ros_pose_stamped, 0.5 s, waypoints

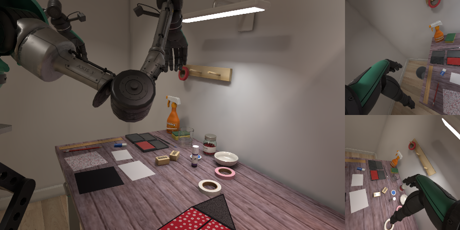R 376 -494 410, 0 0 -100, 100 0 0, 96, tips 15 -12 123, 21 106 124, 4 106 125, -13 107 122, -28 104 102. L 503 -47 408, 0 0 -100, -100 0 0, 96, tips 15 12 123, 21 -106 124, 4 -106 125, -13 -107 122, -28 -104 102. Camera -421 -676 449, 95 19 -25, 21 -98 5
right_pose: {position: {x: 0.3757, y: -0.4940, z: 0.4098}, orientation: {x: -0.707, y: -0.707, z: 0.000, w: 0.001}}
right_gripper: {position: 0.0960}
right_thumb: {thumb_x: 0.0149, thumb_y: -0.0120, thumb_z: 0.1231}
right_index: {index_x: 0.0211, index_y: 0.1056, index_z: 0.1242}
right_middle: {middle_x: 0.0039, middle_y: 0.1063, middle_z: 0.1253}
right_ring: {ring_x: -0.0126, ring_y: 0.1067, ring_z: 0.1216}
right_little: {little_x: -0.0281, little_y: 0.1044, little_z: 0.1022}
left_pose: {position: {x: 0.5030, y: -0.0475, z: 0.4082}, orientation: {x: 0.708, y: -0.707, z: 0.000, w: 0.001}}
left_gripper: {position: 0.0960}
left_thumb: {thumb_x: 0.0150, thumb_y: 0.0120, thumb_z: 0.1231}
left_index: {index_x: 0.0211, index_y: -0.1056, index_z: 0.1242}
left_middle: {middle_x: 0.0040, middle_y: -0.1062, middle_z: 0.1253}
left_ring: {ring_x: -0.0126, ring_y: -0.1069, ring_z: 0.1215}
left_little: {little_x: -0.0282, little_y: -0.1044, little_z: 0.1022}

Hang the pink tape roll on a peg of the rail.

right_pose: {position: {x: 0.3744, y: -0.4939, z: 0.3649}, orientation: {x: -0.707, y: -0.707, z: 0.000, w: 0.000}}
left_pose: {position: {x: 0.5025, y: -0.0468, z: 0.3635}, orientation: {x: 0.707, y: -0.707, z: 0.000, w: 0.000}}
